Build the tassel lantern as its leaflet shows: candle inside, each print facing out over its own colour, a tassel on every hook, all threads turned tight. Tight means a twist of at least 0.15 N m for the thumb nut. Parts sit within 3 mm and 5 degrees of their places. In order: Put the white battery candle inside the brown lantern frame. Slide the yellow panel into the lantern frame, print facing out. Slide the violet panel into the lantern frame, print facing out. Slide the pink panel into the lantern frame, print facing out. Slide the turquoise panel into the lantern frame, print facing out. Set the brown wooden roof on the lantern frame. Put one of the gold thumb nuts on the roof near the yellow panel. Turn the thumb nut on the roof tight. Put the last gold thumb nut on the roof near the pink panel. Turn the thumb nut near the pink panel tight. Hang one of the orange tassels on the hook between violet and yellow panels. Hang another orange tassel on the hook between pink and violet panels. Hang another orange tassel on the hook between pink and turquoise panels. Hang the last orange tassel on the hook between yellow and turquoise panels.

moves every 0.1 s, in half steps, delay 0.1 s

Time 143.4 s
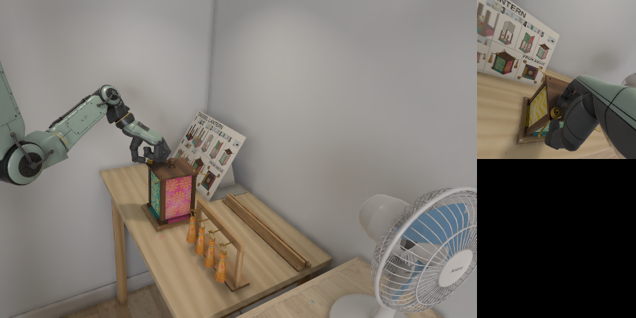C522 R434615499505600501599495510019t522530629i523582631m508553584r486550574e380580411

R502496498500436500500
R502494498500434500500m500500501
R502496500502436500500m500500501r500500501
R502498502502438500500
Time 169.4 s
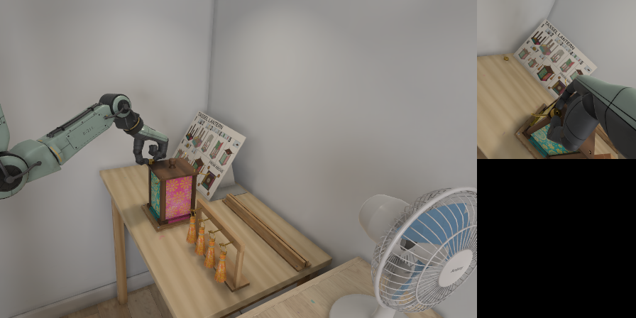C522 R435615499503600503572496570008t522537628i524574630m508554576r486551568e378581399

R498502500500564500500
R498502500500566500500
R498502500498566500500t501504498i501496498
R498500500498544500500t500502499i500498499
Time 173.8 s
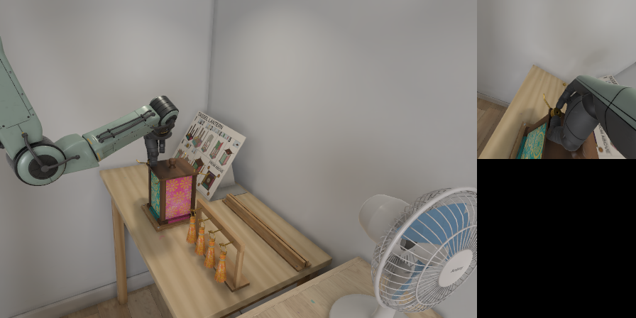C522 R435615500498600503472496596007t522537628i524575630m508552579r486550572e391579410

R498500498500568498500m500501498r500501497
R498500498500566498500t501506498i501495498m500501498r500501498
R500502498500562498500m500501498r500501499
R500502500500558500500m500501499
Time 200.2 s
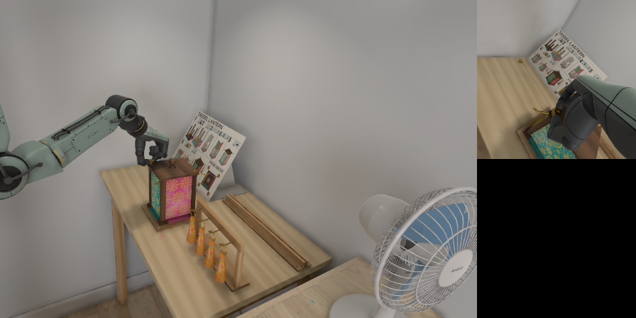C522 R435615500502600504555496583006t522538628i524574630m508552577r487550568e378581399

R500502500500536500500m500502499r500502499
R500500500500536500500
R500500500500536500500
R500502500500534500500
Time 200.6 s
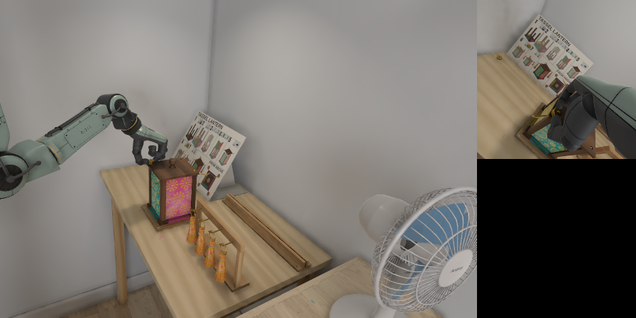C522 R435615500504600503576495565007t522538628i524575630m508554576r487552567e378581399

R500502500500534500500
R500500500500536500500
R500500500498536500500
R498502500498536502500
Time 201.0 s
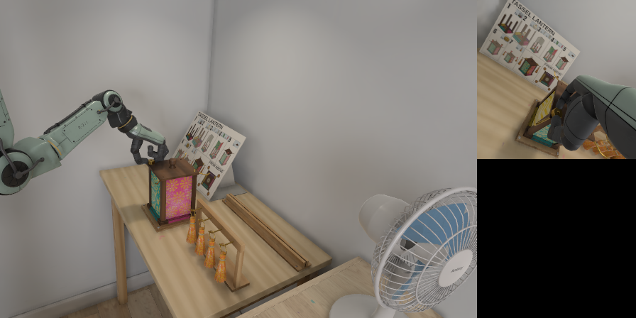C522 R435615500505600503590495542007t521538628i524574630m508554576r487552567e378581402

R498502500500536502500
R498500500500528500500
hold
Rt504513494
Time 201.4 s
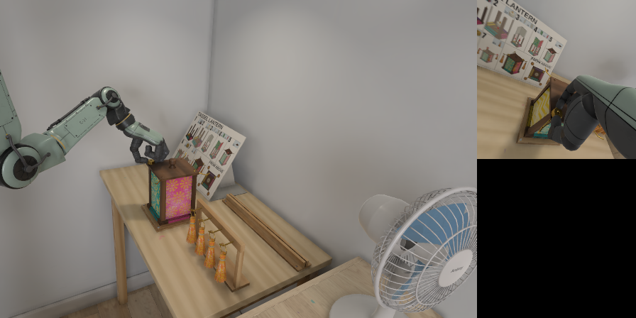C522 R435615499505600501598495521007t521538628i524575630m508554576r487552567e379580408

hold
hold
R500500500500502500500t501508497i501493497
Rt500501500i500499500
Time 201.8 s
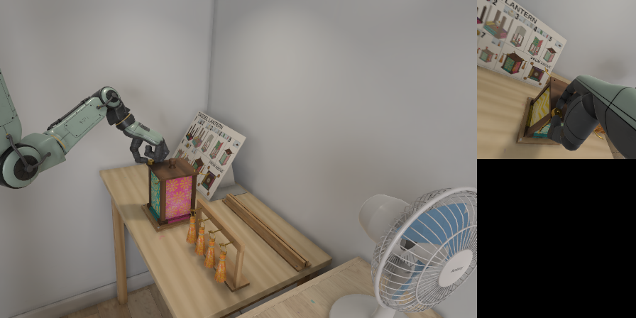C522 R435615499505600501598495521007t522538628i524575630m508554576r487552567e379580408

Rt500499500i500501500
Rt500499500
Rt500499500i500501500
Rt500499500i500501500
Rt500495500i499505499
Rt501492501i499507499m500499506r500498505
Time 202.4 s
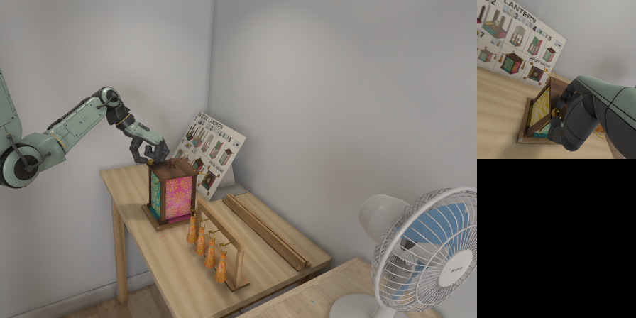C522 R434615499505600501598495520010t521536628i523577631m508554576r487552567e379580408

Rt501495500i499505500m500498509r500496508
Rt501499500i500501500m500498509r500497508
Rm500500507r500499507
Ri500499500m500500505
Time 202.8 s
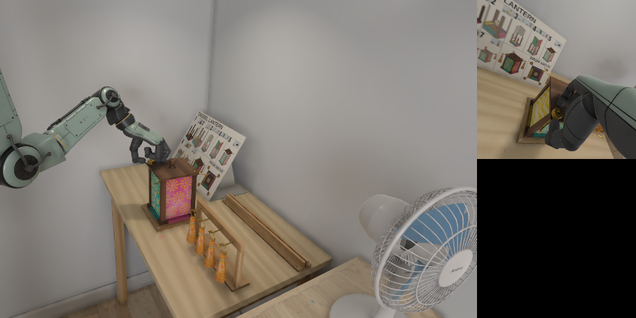C522 R434615499505600501598495520018t522530629i523583630m508552584r487548575e379580408

Rr500500503
hold
Rr500500501
hold
R500498498
R500496498500488500500
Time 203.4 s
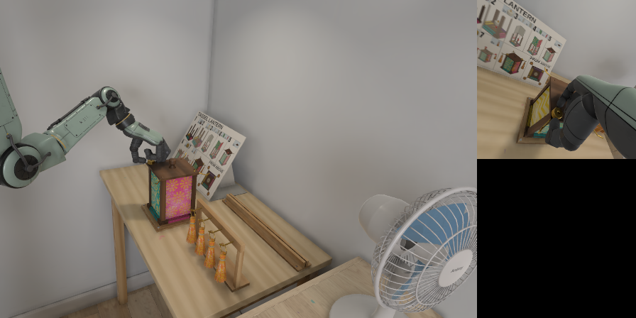C522 R434615499505600501598495520017t522531629i523582630m508552589r487549579e379580408

R502496498500462500500
R502496500500442500500
R502494498500436500500
R502494500502436500500
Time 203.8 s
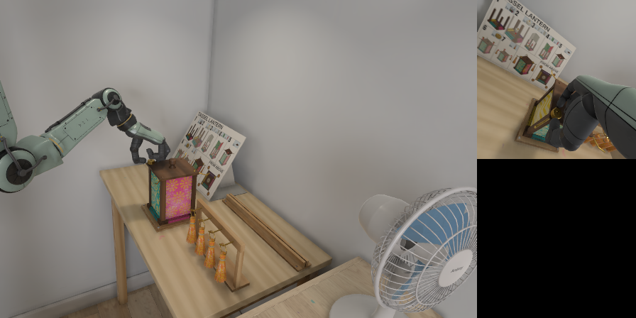C522 R435615499504600501590496544017t522531629i523582630m508552589r487549579e378581403

R502498500502440500500
R502500502500442500500
R502500502500442500500
R504500501502442500500
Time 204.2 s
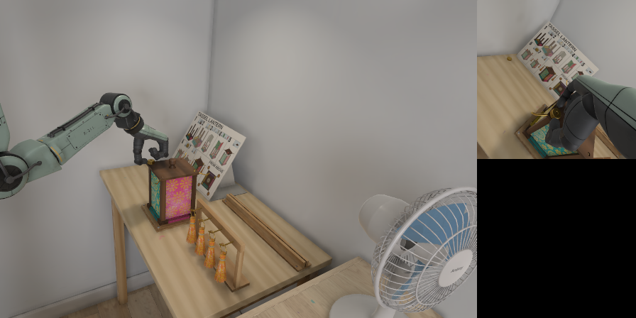C522 R435614500503600503561496580017t522531629i523582630m508552589r487549579e378581399

R502502500502440500500
R502504500500442500500
R502502500500462500500
hold
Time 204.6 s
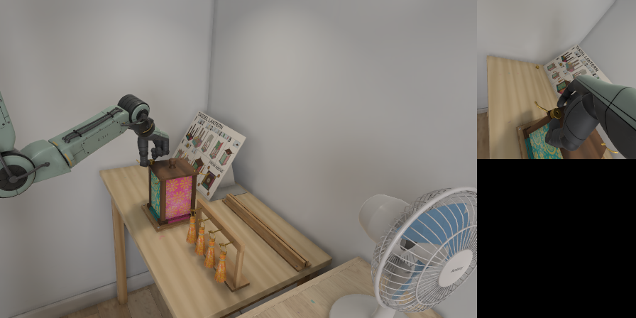C522 R435614500502600504520495598017t522531629i523582630m508552589r487549579e381581402

R500500500
hold
hold
R500504500
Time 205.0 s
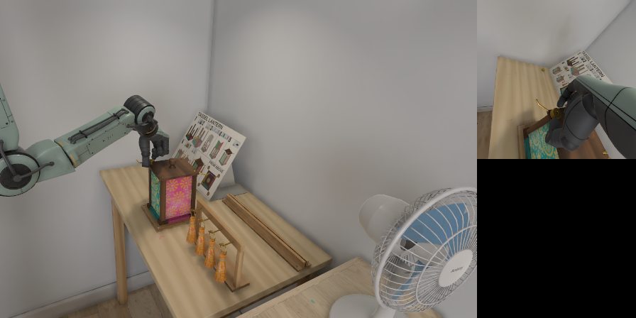C522 R435614500501600505514495599017t522531629i523582630m508552589r487549579e382581402

R500506500t500501500i500499500
R498504500t500505500i501495500
Rt500508500i501492500
R500500500t500508500i500496500
